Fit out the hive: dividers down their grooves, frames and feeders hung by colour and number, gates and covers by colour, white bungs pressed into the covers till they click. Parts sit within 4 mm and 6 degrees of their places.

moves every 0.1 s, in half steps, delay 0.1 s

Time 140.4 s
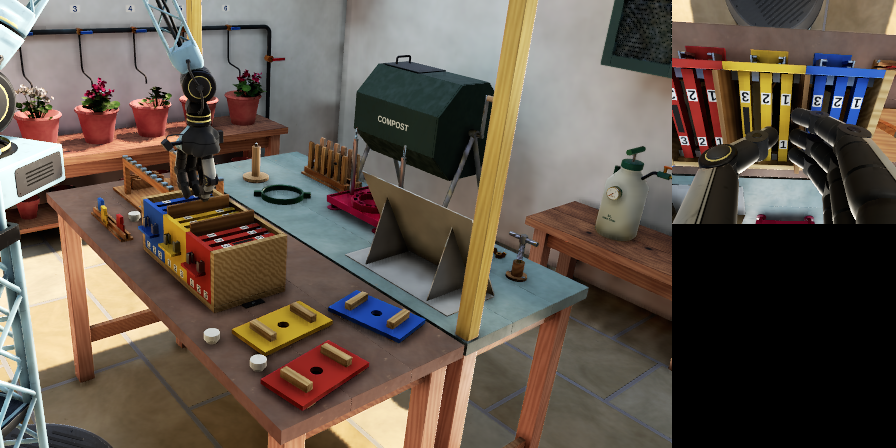C523 R423649650501600501437499578014t500480676i530518678m500518678r470518678e374480626

R401500562503500500500e433494524
R399500561503500500500e434494519
R400500559503500500500e436496516
R402500560504500501500e436496516
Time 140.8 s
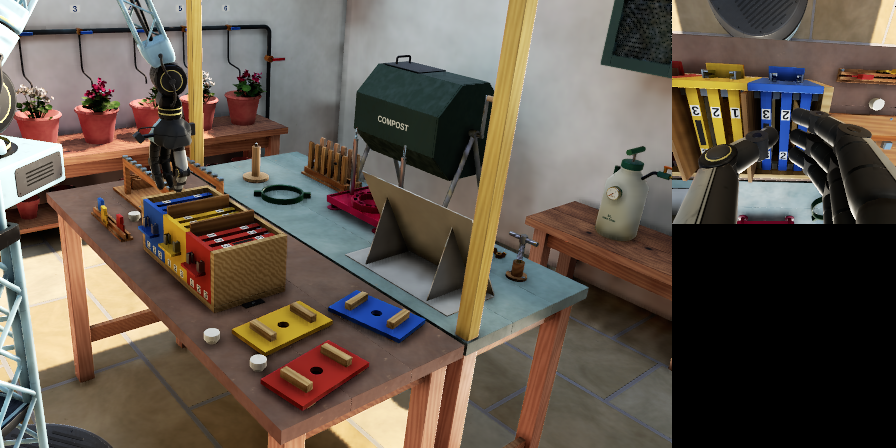C523 R405649661501600503437498578014t500480676i530518678m500518678r470518678e360478630

R401500562506500499500
R400500559
R400500559503500500500
R401500562504500501500
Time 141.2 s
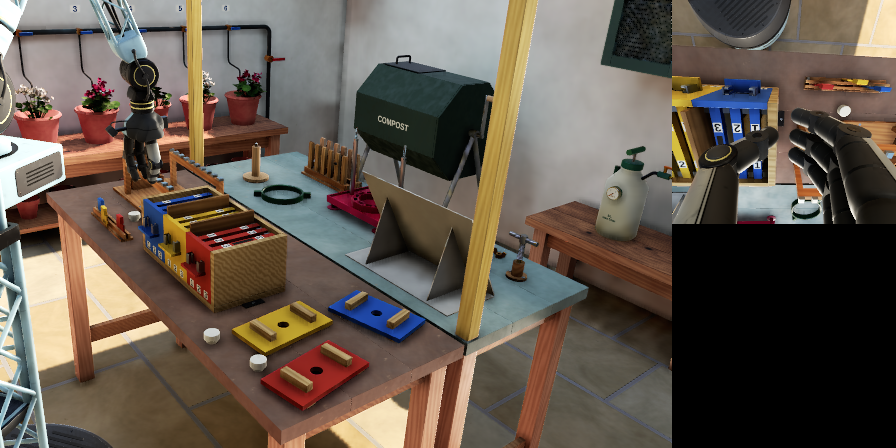C523 R385649674502600506437497578014t500480676i530518678m500518678r470518678e346478634

R401500562
R402500560504498501500e426508513
R400500559506498499500e422512512
R400504559e426514510
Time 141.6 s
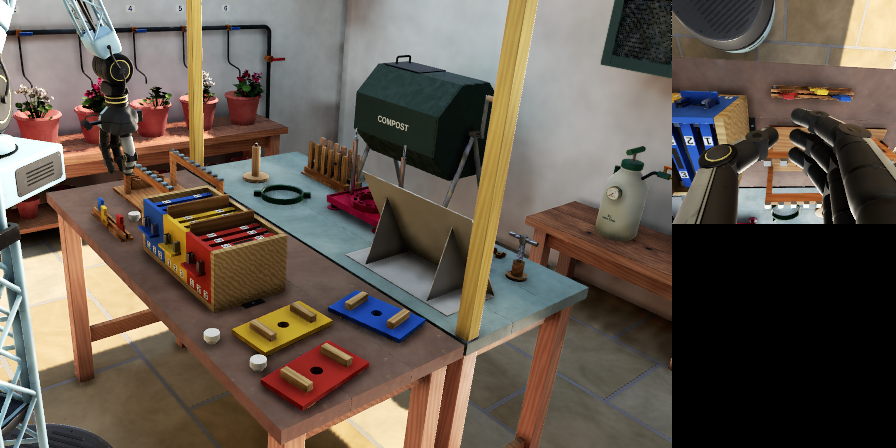C523 R362649689502600508437495577014t500480676i530518678m500518678r470518678e331479638

R404512557503500500500e432522515
R421540550503500500500e454536533
R439572536503500500500e479552552
R468600518e514564567
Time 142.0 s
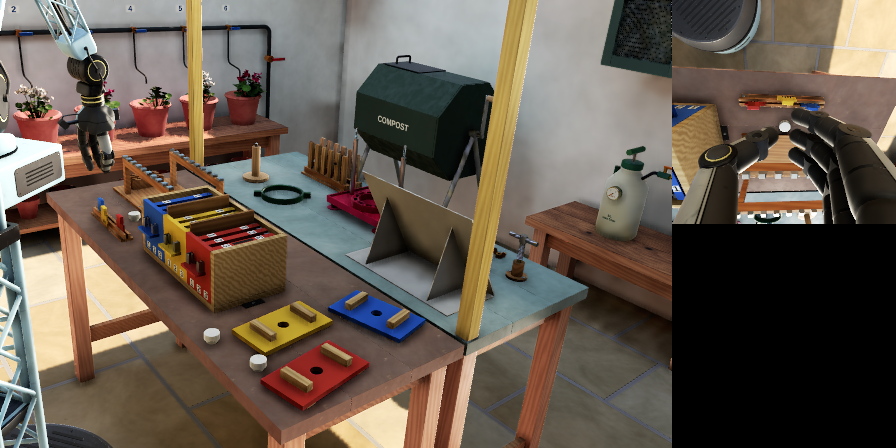C523 R345653699503599510437494578014t500480676i530518678m500518678r470518678e317484642

R491608508e541568570
R501594498e552560561
R502570497e547546544
R502538497e533526523
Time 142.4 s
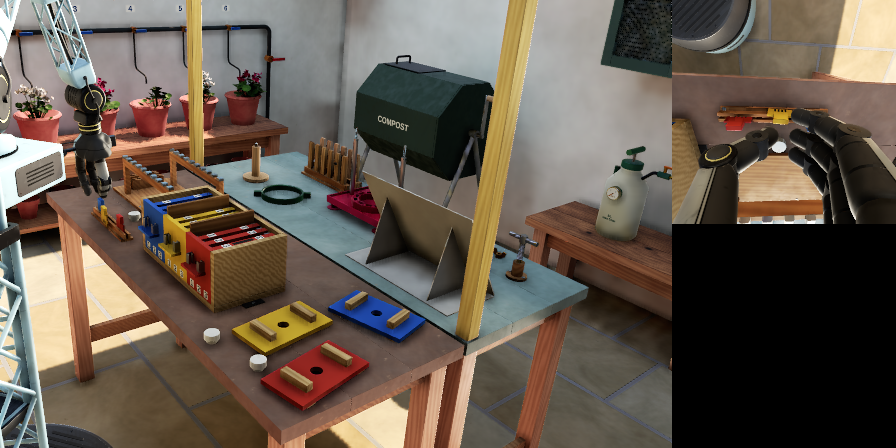C523 R341673702503599510437494578014t500480676i530518678m500518678r470518678e320498655

R501514498e518508509
Re510500500
R500498500502500501500
R501500498
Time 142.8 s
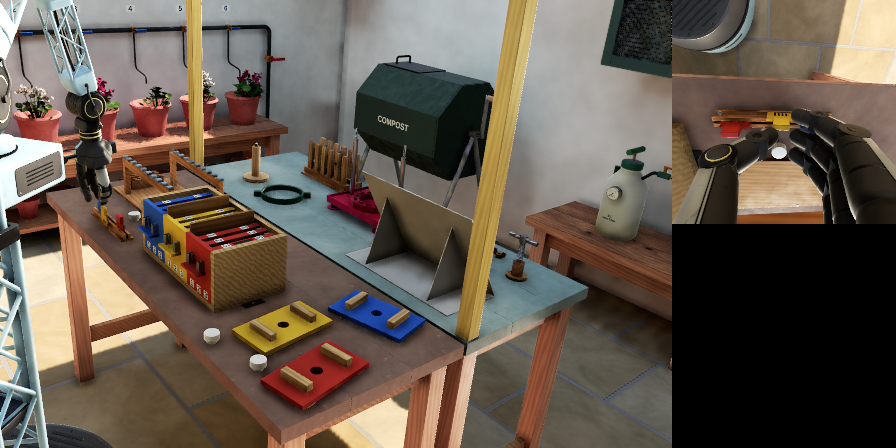C523 R341678702503599511437493577014t500480676i530518678m500518678r470518678e324501658

hold
Rt500487500i500513500m500512500r500488497
Ri500515502r500481492
Ri500521504m500511500r500481491
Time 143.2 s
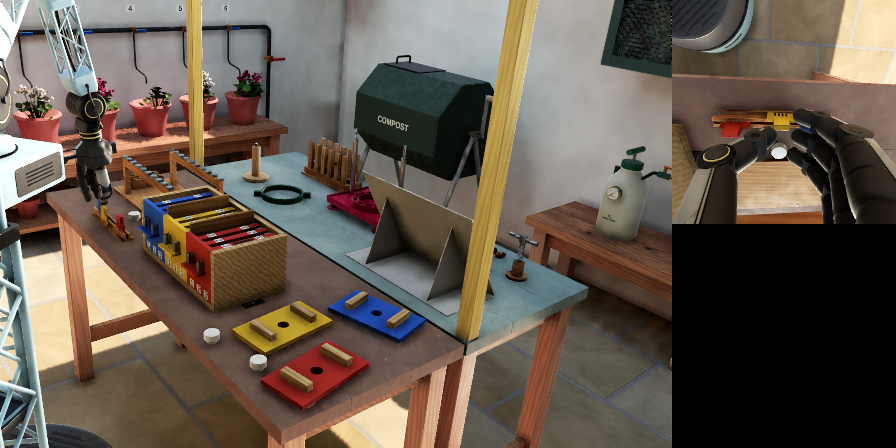C523 R341678702503599511437493577024t500475676i530524678m500523678r470512676e325501658

Ri500521503r500482490
Ri500519501r500483489
Ri500516499r500486489
Ri500515498r500490491
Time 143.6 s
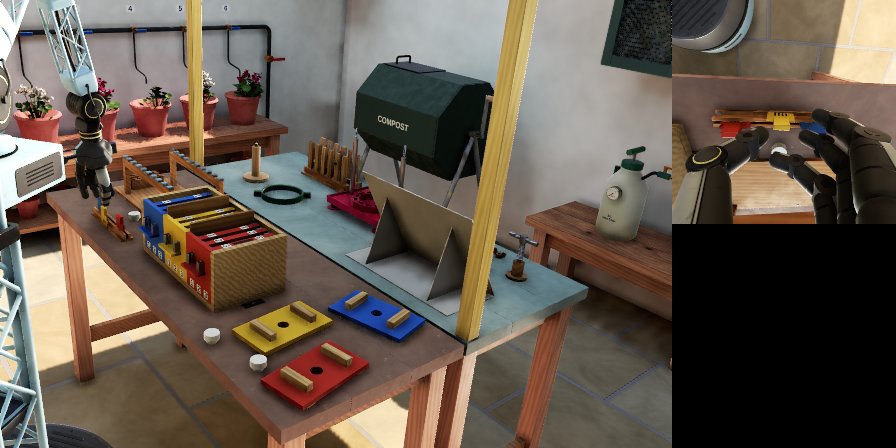C523 R341678702502599511437493577040t500468676i530548681m500530678r470489663e325501658

Ri500515497r500494492
Ri500513498r500496493
Rr500497494
Ri500504499r500498494
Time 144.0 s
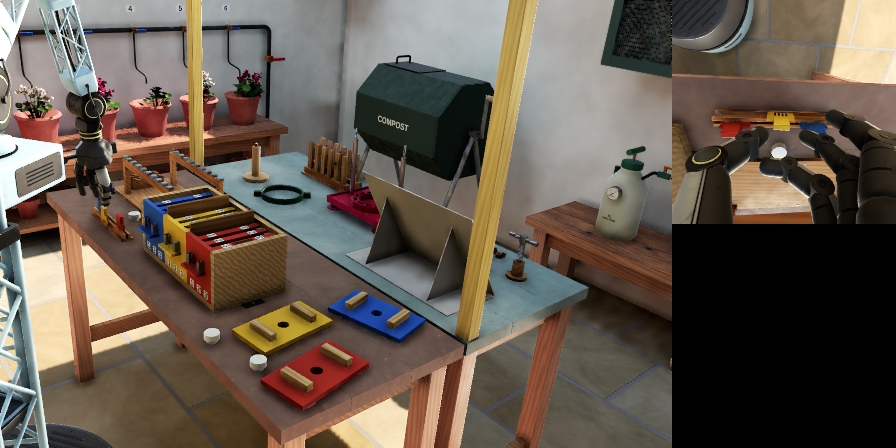C523 R341678702502599511437493577040t500468676i530563679m500531678r470481654e325501658

Rr500498494
Rr500498494
R500502500r500499495
R502514501500502500500r500499495
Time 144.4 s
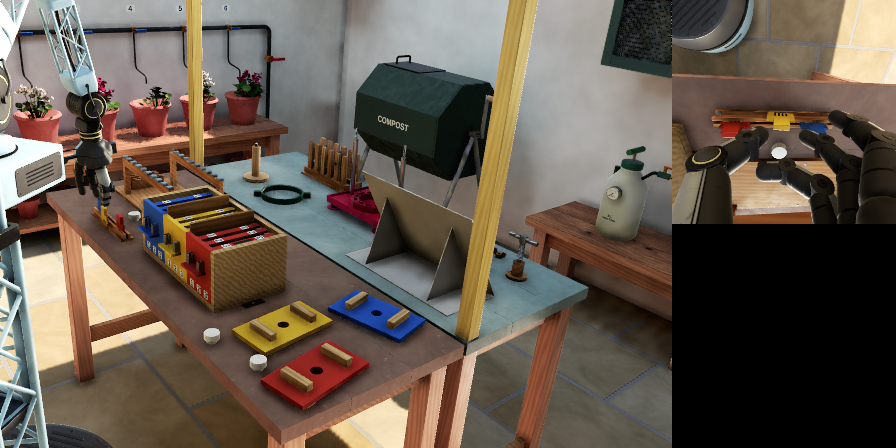C523 R341678702503599511437493577040t500468676i530567678m500531678r470478646e325501658

R502526501500504500500r500499495
R502532501500504500500r500499495
R500532500r500499495
R500530500500502500500r500499495
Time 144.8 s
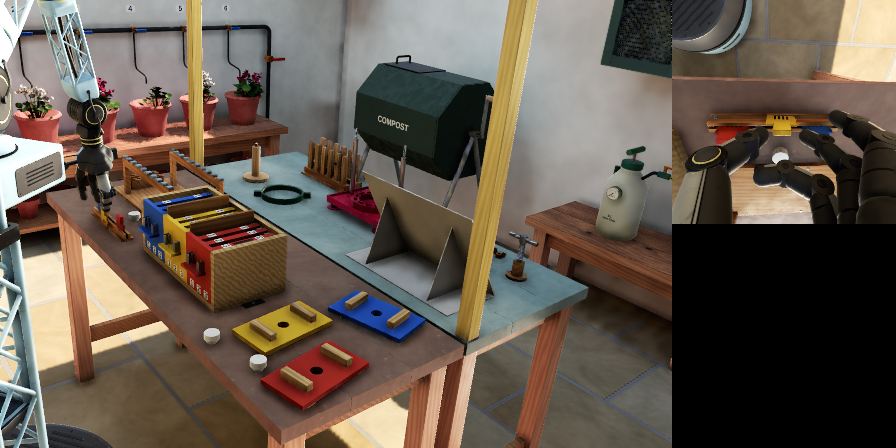C523 R341684702503599511439493579040t500468676i530567678m500531678r470477639e327505661

R500524500r500500496
R500514500r500500497
R500504500
hold
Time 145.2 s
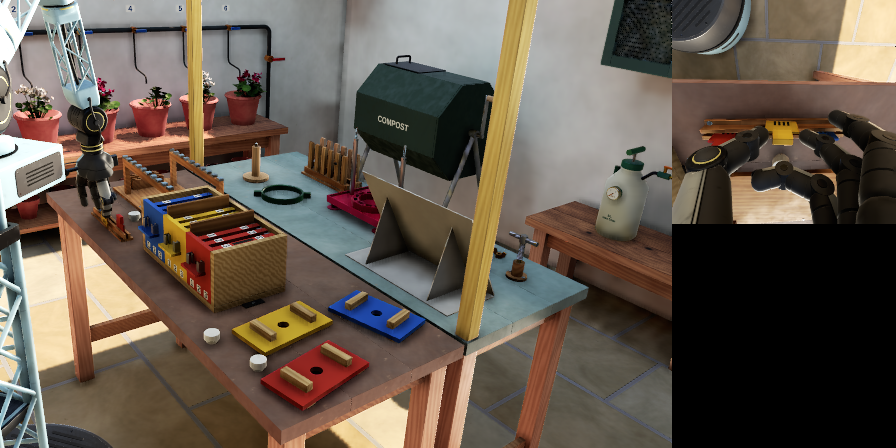C523 R341688702503599511439493579040t500468676i530567678m500531678r470477634e328509664

hold
Rt500508500m500491501
hold
Rm500490500
Rm500494499
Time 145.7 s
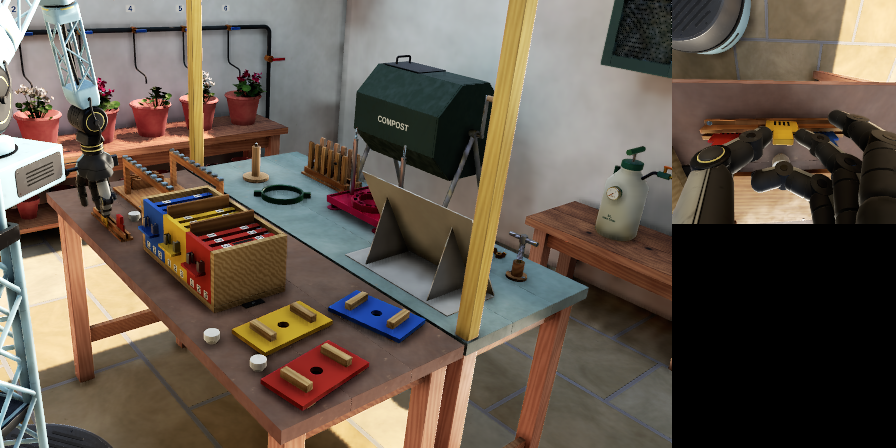C523 R341688702503599511439493579027t500473676i530567678m500524679r470477634e329509664

Rt500502500m500493499
Rt500504500m500490498
Rt500505499m500487497
Rt500507498m500486495
Rt500508497m500485494
Rt500510497
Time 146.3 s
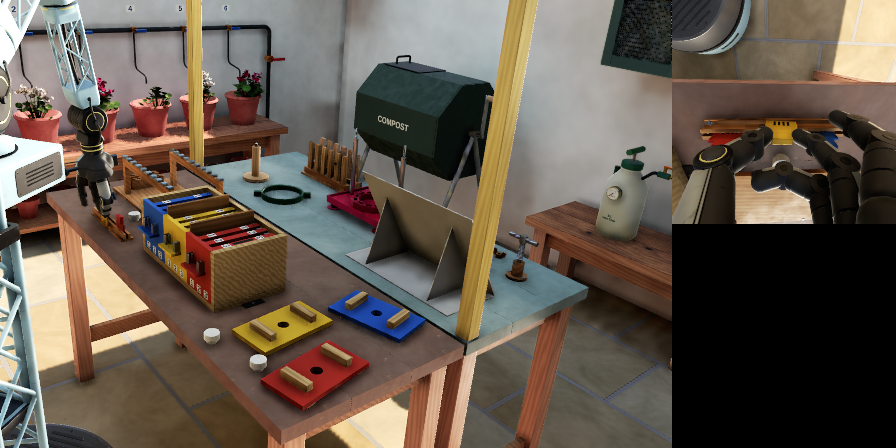C523 R341688702503599511439493579023t500474677i530567678m500520679r470477634e329509664

hold
hold
R500488500
R500474500
R500460500
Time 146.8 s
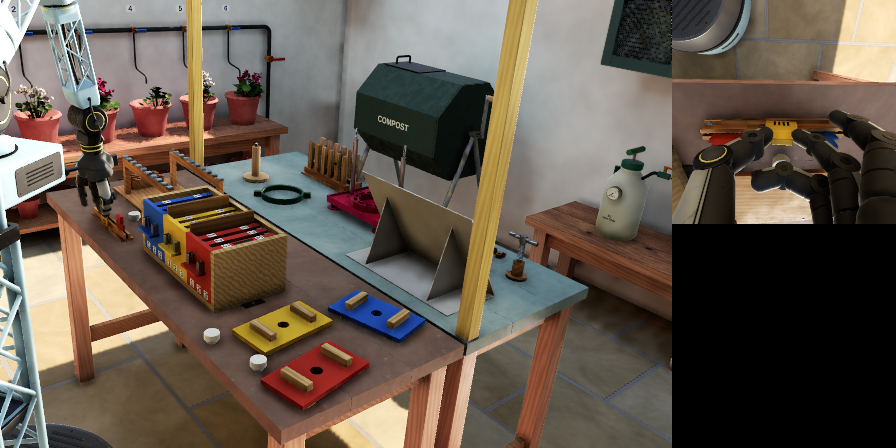C523 R341688702503599511439493579023t500474676i530567678m500520679r470477634e328508663

R501450498e468462473
R500424500
R498400499
R500384500
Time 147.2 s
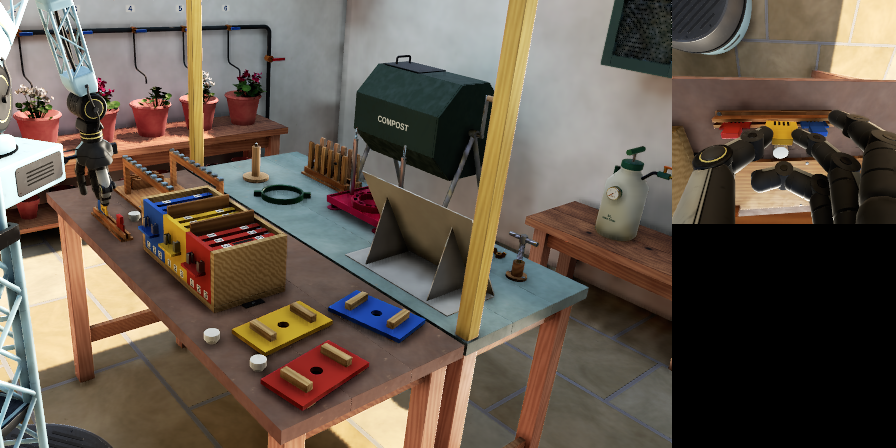C523 R341676702503599511439493579023t500474676i530567678m500520679r470477634e323500657

R505384497
R520396480
R539414457
R563448433498500499500e530452445
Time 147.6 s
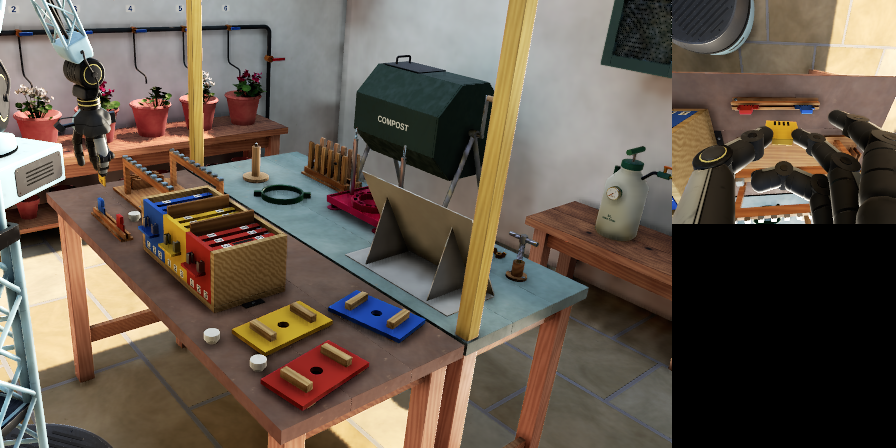C523 R342653700503599512439492579023t500474676i530567678m500520679r470477634e316484642

R576480420e554464464
R579498415498498499500e572474473
R579500415e577476474
R575500417e568480475
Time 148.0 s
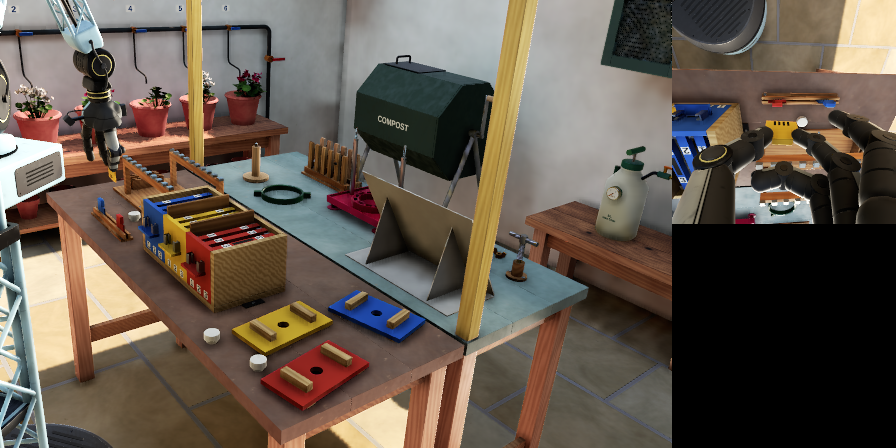C523 R356646685503599511439493579023t500474676i530567678m500520679r470477634e326475632

R570500423e565484475
R565502427e567486473
R564500428e566488471
R563500430e566488468
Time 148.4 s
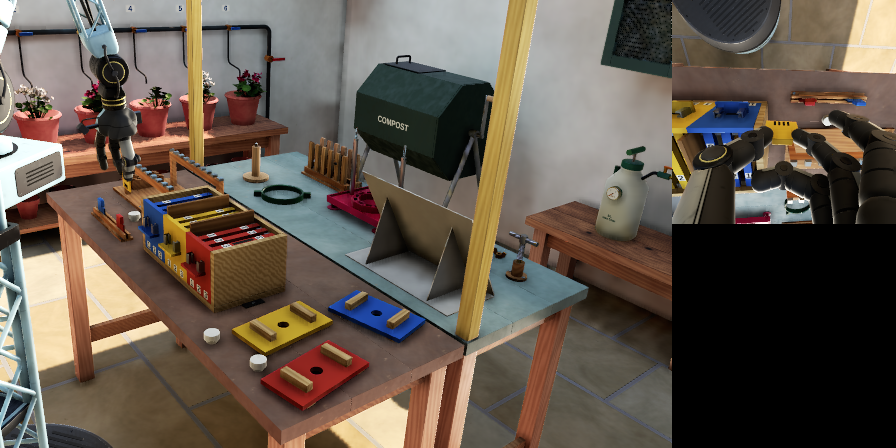C523 R371646668503599511438493578023t500474676i530567678m500520679r470477634e342471626

R563500433e564490467
R562500434
R561500436499498502500
R557500433
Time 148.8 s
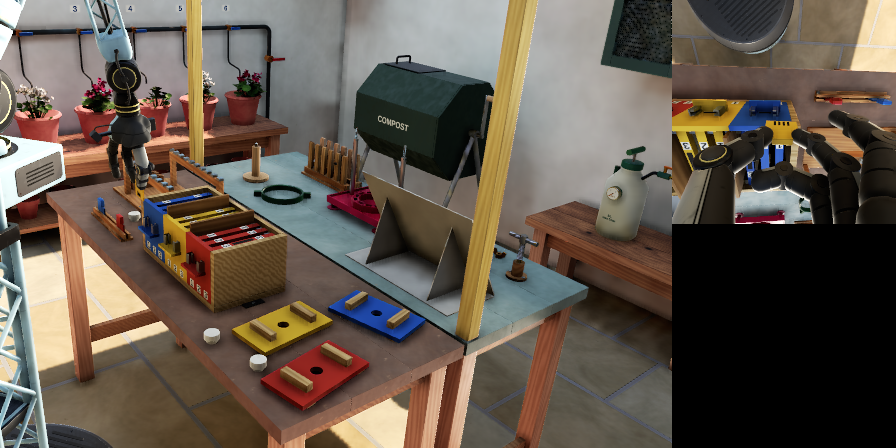C523 R384646654503599511439493579023t500474676i530567678m500520679r470477634e356469618

R559500434
R560500433498500499500
R560500433
R562502434
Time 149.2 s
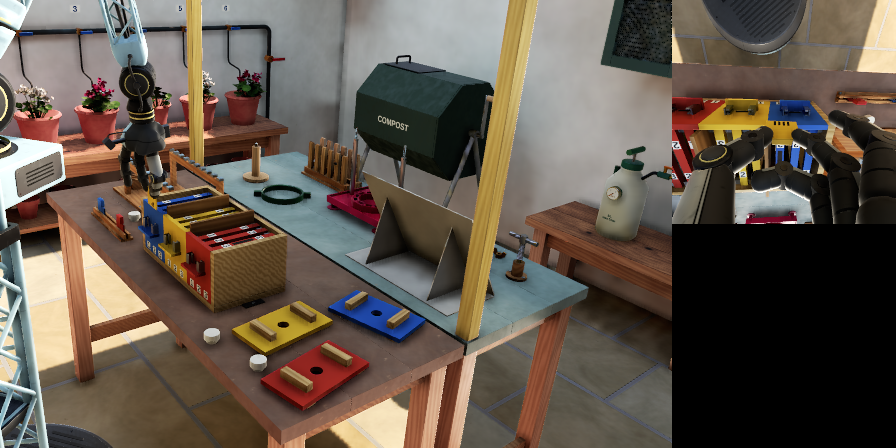C523 R396646640502599511438493578023t500474676i530567678m500520679r470477634e368468609

R554512444
R545524452
R536534464
R520548480
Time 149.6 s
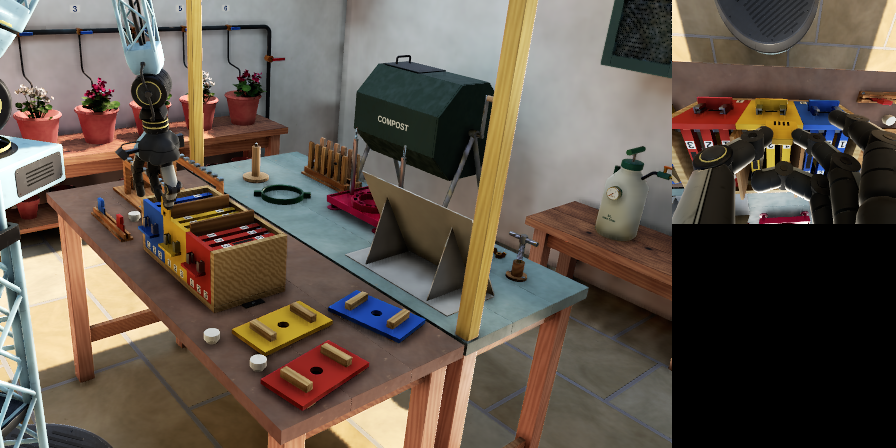C523 R407649628503599511438493578023t500474676i530567678m500520679r470477634e381469601

R509550495
R502534501
hold
hold
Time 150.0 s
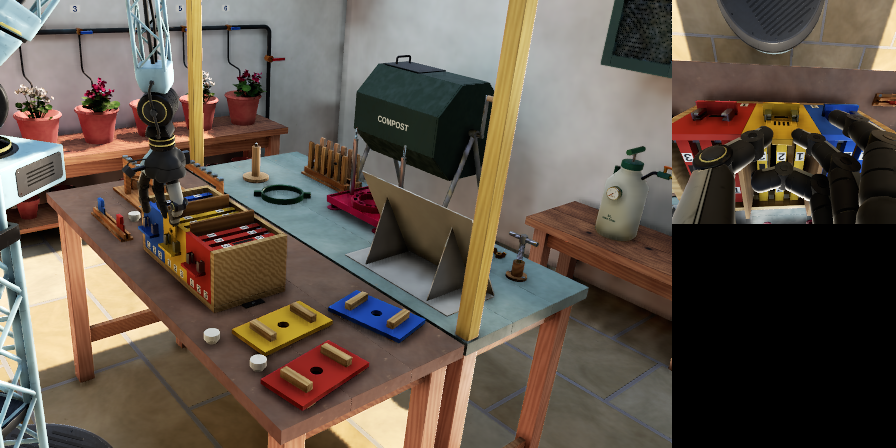C523 R410658625503599510438494578023t500474676i530567678m500520679r470477634e394476600

hold
hold
R499504502500498500500
R499510502497496500500
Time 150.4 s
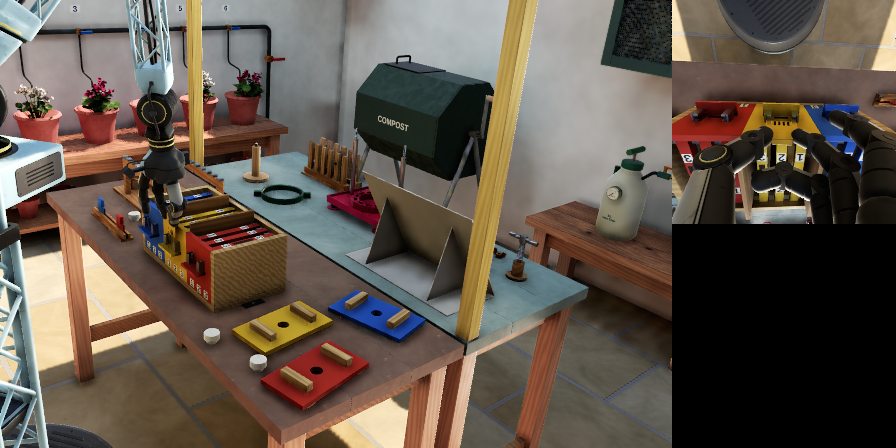C523 R410658625503599510438494578023t500474676i530567678m500520679r470477634e394476600

R500512503
R499512502
R498512499
R498512499
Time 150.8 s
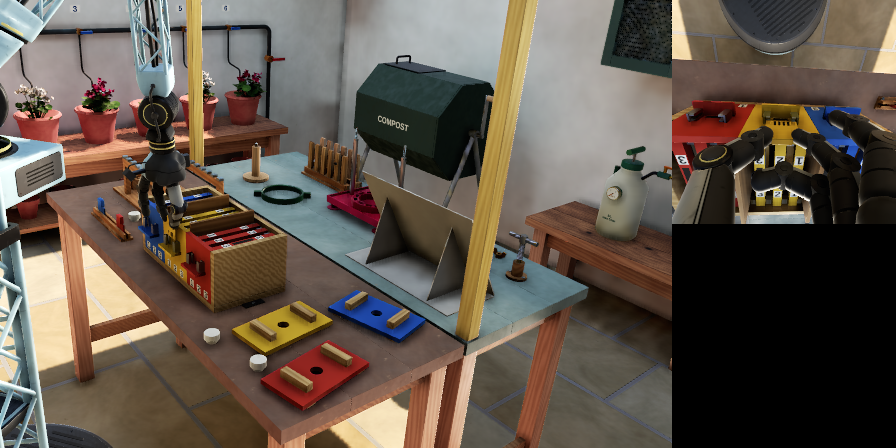C523 R410660625502600509436495577023t500474676i530567678m500520679r470477634e395478602

R499512502
R500510500
R501510498
R500512500
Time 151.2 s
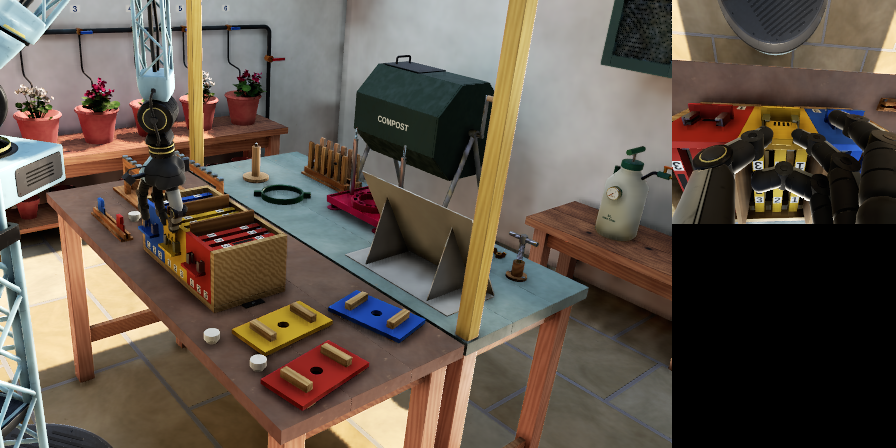C523 R409662625502600509436495577023t500474676i530567678m500520679r470477634e399480602

R500512500
R500512500
R500512500
R500510500
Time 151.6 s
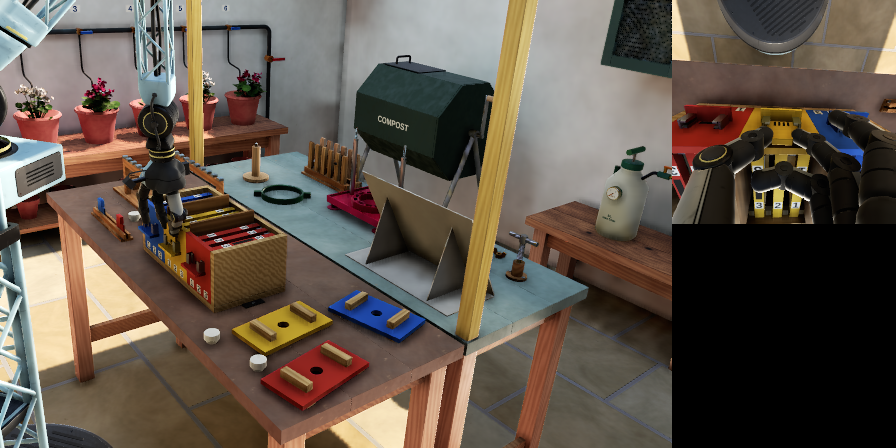C523 R410665625502600509436495577023t500474676i530567678m500520679r470477634e402482602

R500506500
hold
hold
Rt500490500m500510500
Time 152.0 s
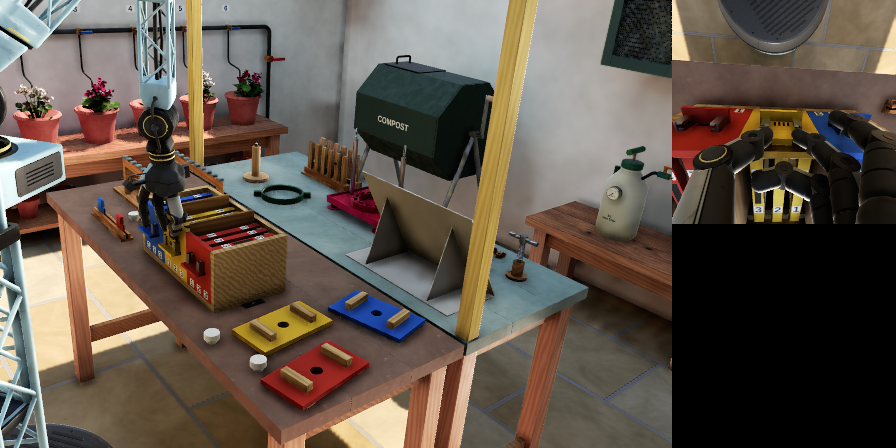C523 R410666625503600509436495577023t500474676i530567678m500520679r470477634e403483602

Rt500484499m500508499
hold
Rt500484498m500508500
Rt500490498m500504500
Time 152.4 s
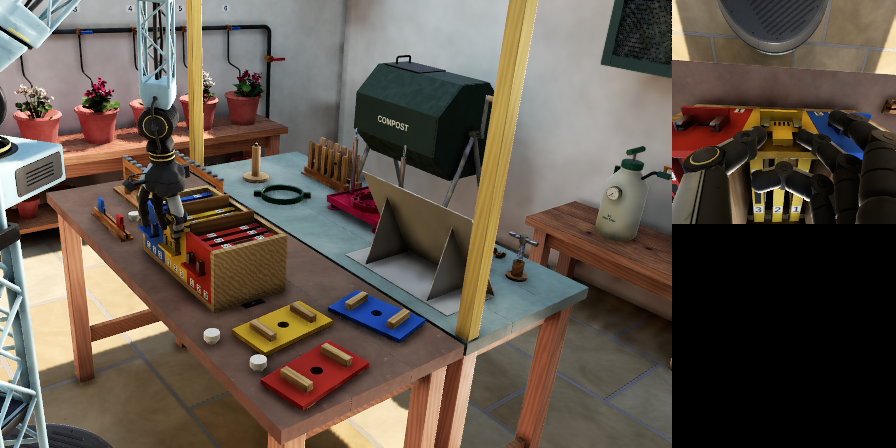C523 R410666625503600509436495577038t500465676i530567678m500526678r470477634e403483602

Rt500499500m500502501
Rt500511501
Rt500514502
Rt500513502m500499500
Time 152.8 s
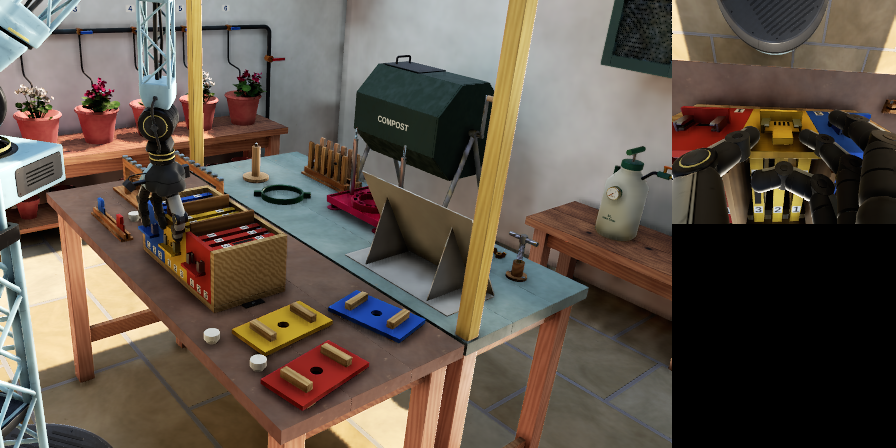C523 R410666625503600509436495577050t500457675i530567678m500531679r470477634e403483602

Rt500513502
Rt500513501
Rt500509500
Rt500500499
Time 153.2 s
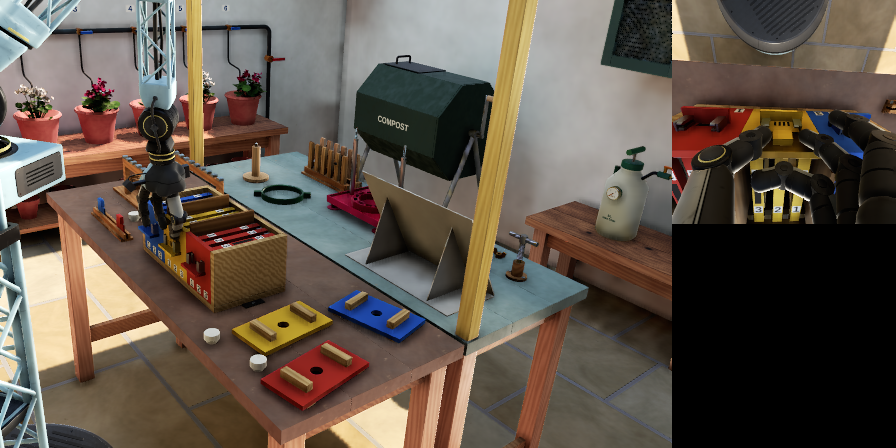C523 R410666625503600509436495577036t500471677i530567678m500530679r470477634e403483602

Rt500491497
R499498502t500491496
R499478502t500491495
R496452502t500488498
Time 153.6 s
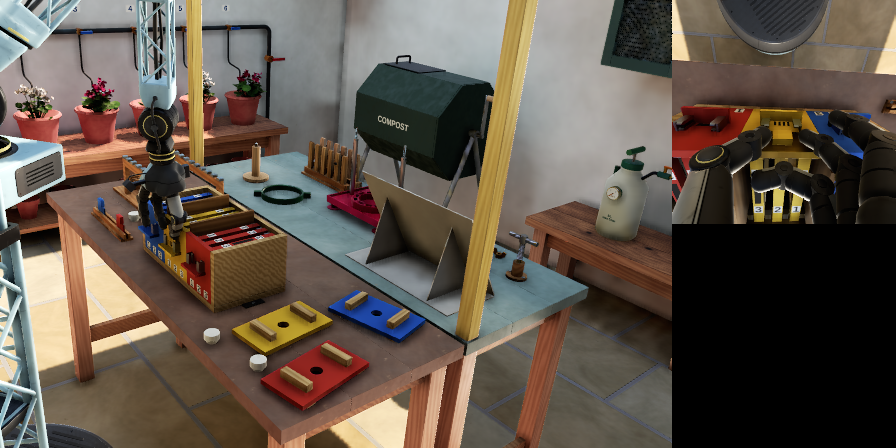C523 R410666625502600509436495577038t500469675i530567678m500530679r470477634e403483602

R481446521t500492501
R461456543t500497503
R444476568t500504503
R433490579t500506501
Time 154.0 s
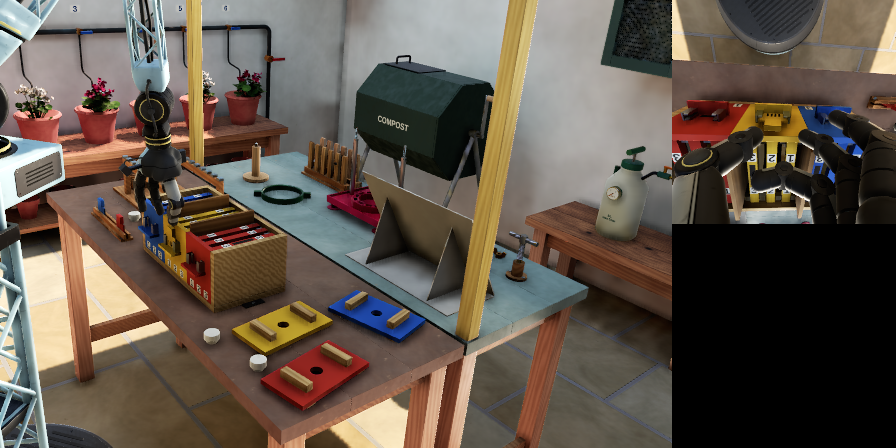C523 R406657630503600509436494577047t500460674i530567678m500530679r470477634e389475605

R427498583t500506500m500500499e436502559
R426500584502500501500t500504500e441504553
R423498592e435504553
R419498594m500501500e428506553
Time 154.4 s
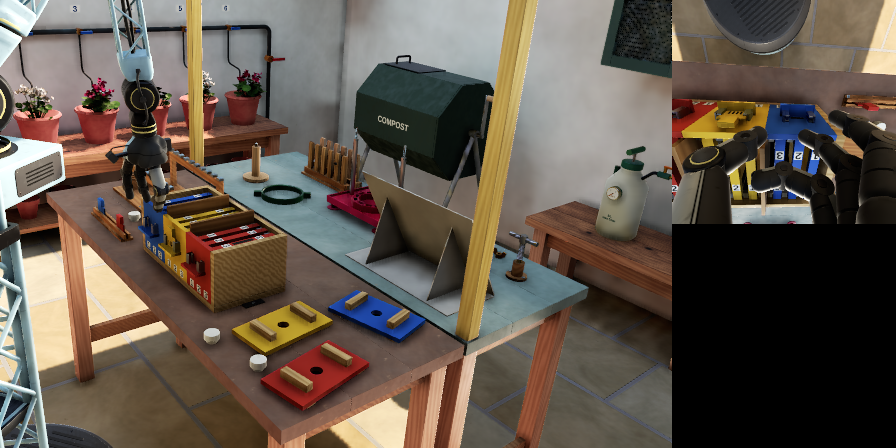C523 R393655646502600509437494577041t500466676i530567678m500530678r470477634e375475617

R424500588e433508547
R425500586e435510543
R424500588503500500500e438512540
R422500589
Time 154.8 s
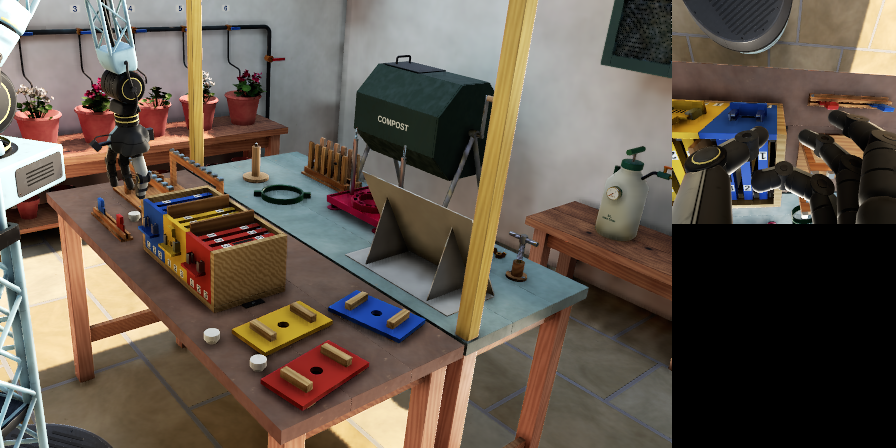C523 R377655665502600509436494577040t500467676i530567678m500530678r470477634e360476628

R424500588
R425500589
R425500589
R424498590
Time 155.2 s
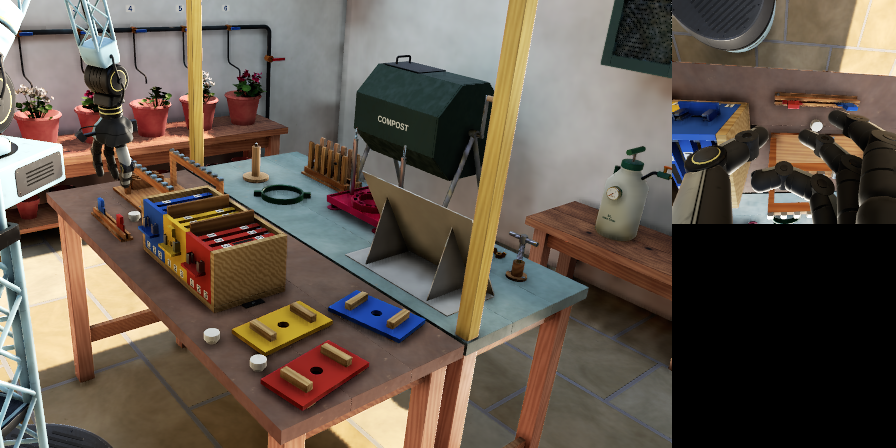C523 R361655684503599510436494577040t500467676i530567678m500530678r470477634e345479637

R424500588
R424500588
R426510584
R429526581503500500500
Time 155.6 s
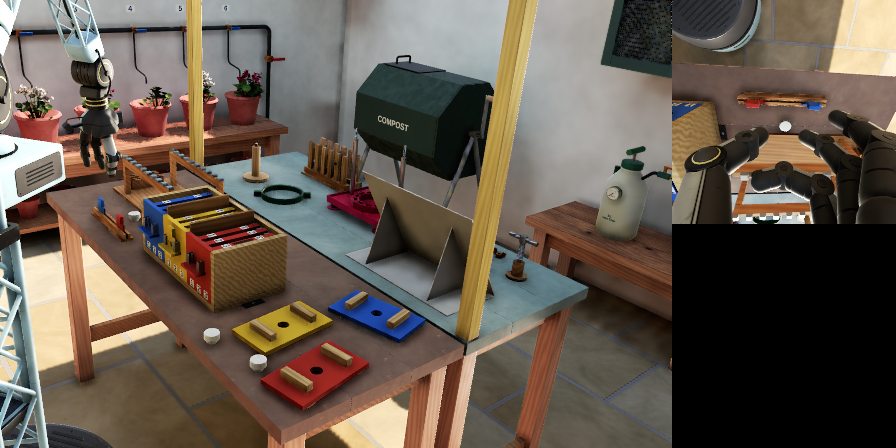C523 R345655702503599510436494577040t500467676i530567678m500530678r470477634e330484644

R445556564
R466588540
R488598516
R499584504
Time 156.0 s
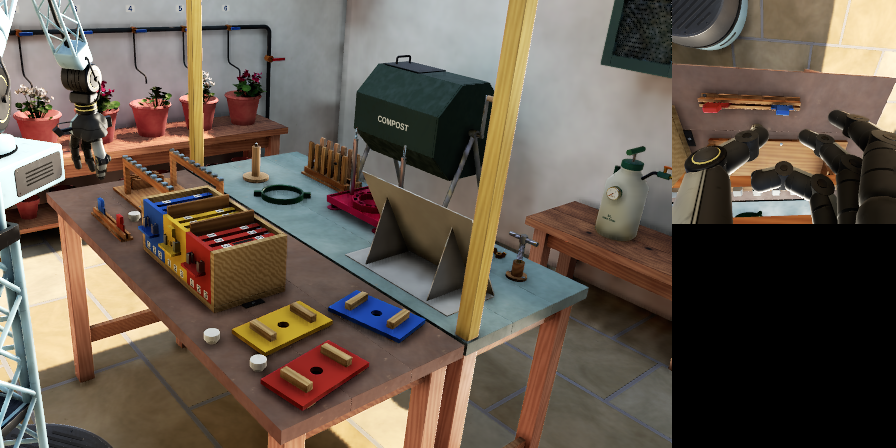C523 R334666716503599510436494577040t500467676i530567678m500530678r470477634e321496654

R501554498
R501524498
R501506498502502501500
hold
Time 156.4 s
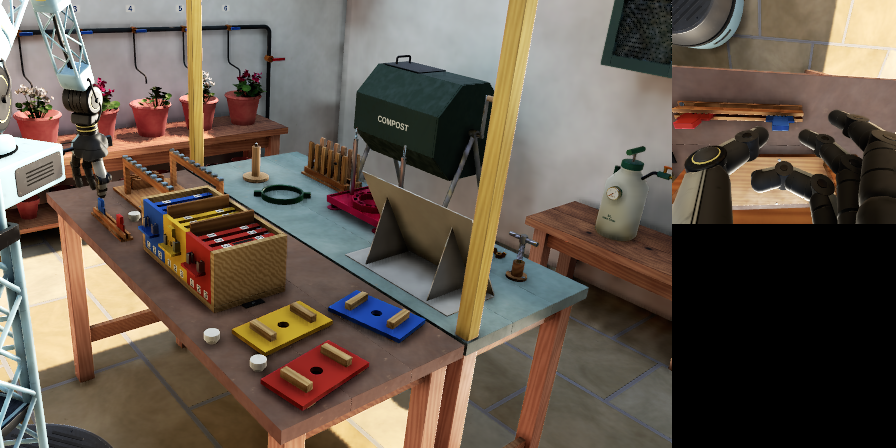C523 R333678717503599511436494577040t500467676i530567678m500530678r470477634e322505661

hold
R503512500
R504526498500502500500
R503534500
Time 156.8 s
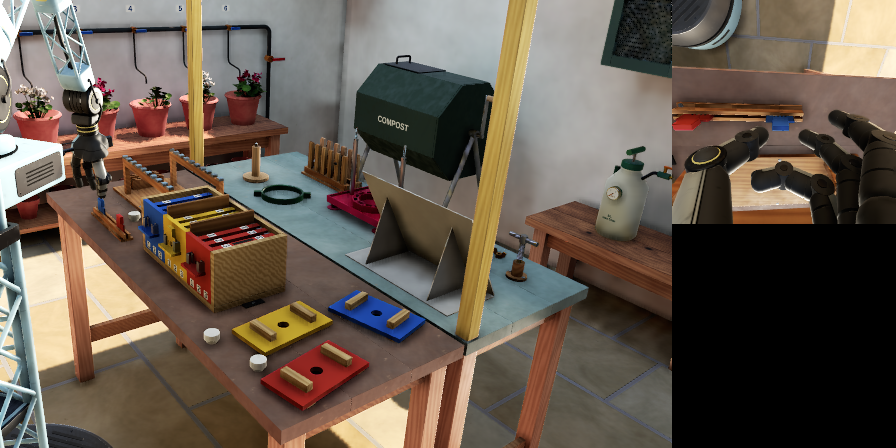C523 R334679717503599511437493577040t500467676i530567678m500530678r470477634e323506662

R500532500
R501528498
R501526498
hold
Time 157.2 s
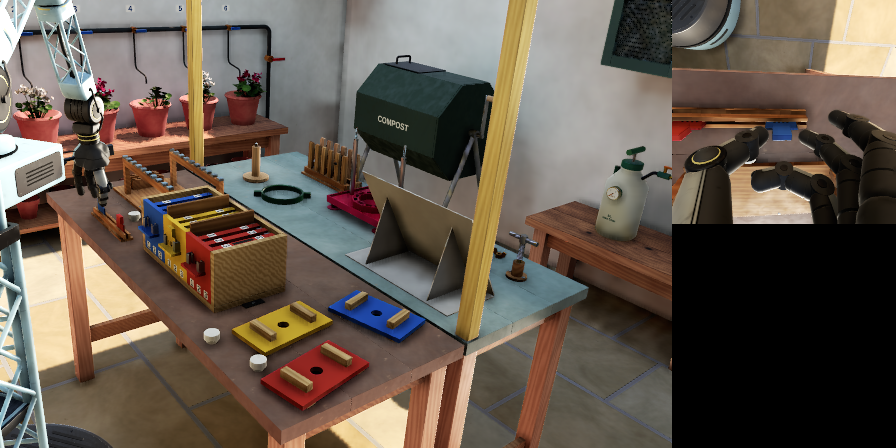C523 R334686717503599511438493578040t500467676i530567678m500530678r470477634e324511665

R500504500
hold
hold
Rt500508500m500491500
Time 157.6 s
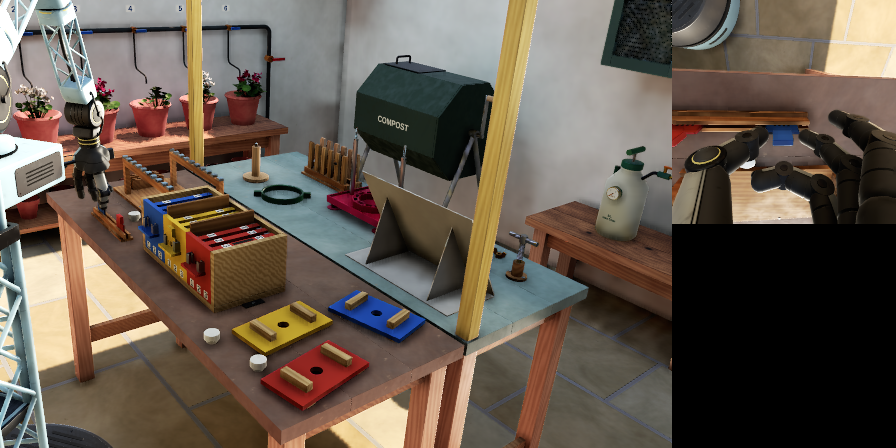C523 R334688717503599511438493578040t500467676i530567678m500530678r470477634e324512666

hold
Rm500491500
Rm500494500
Rt500503500m500493500
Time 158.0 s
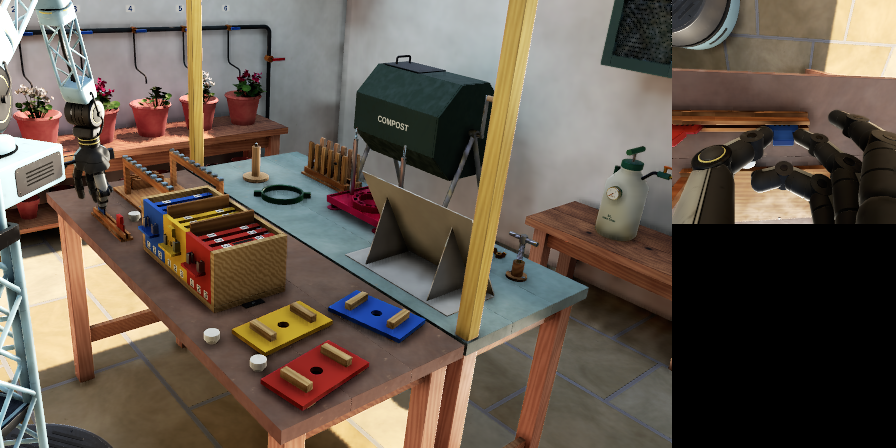C523 R334688717503599511438493578026t500473676i530567678m500522678r470477634e324512666

Rt500504500m500490499
Rt500506499m500489498
Rt500508499m500487497
Rt500510497m500487495
